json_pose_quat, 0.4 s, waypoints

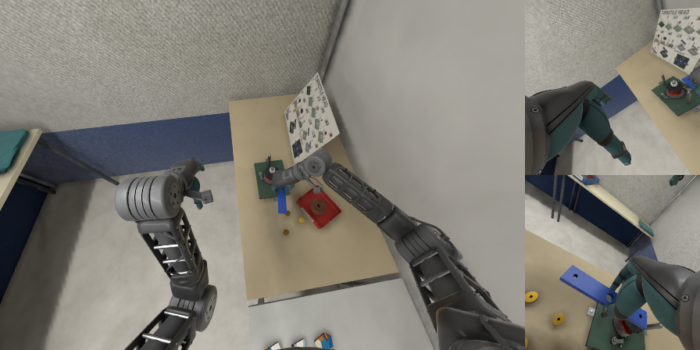R 486 -127 165, 0 0 -100, 15 99 0, 18, tips 15 23 124, 16 66 125, 6 45 63, -10 42 56. L 451 140 380, 0 0 -100, -100 0 0, 96, tips 15 12 123, 21 -106 124, 4 -106 125, -13 -107 122. Base. Head -9 63. Camera 222 -9 847, 45 -7 -89, -15 -99 0
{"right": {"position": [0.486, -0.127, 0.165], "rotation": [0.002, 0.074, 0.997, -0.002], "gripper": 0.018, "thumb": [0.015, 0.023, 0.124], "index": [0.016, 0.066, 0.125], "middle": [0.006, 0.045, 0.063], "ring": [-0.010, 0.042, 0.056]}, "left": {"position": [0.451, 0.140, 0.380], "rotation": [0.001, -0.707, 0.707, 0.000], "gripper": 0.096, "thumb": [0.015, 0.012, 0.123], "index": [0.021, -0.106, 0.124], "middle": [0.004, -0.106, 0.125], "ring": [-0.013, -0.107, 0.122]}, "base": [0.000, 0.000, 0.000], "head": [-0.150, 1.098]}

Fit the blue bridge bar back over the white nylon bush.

{"right": {"position": [0.601, -0.105, 0.178], "rotation": [0.003, 0.007, 1.000, 0.000], "gripper": 0.002, "thumb": [0.016, 0.039, 0.120], "index": [0.018, 0.051, 0.121], "middle": [0.006, 0.044, 0.063]}, "left": {"rotation": [0.000, -0.707, 0.707, 0.000]}, "head": [-0.150, 1.097]}
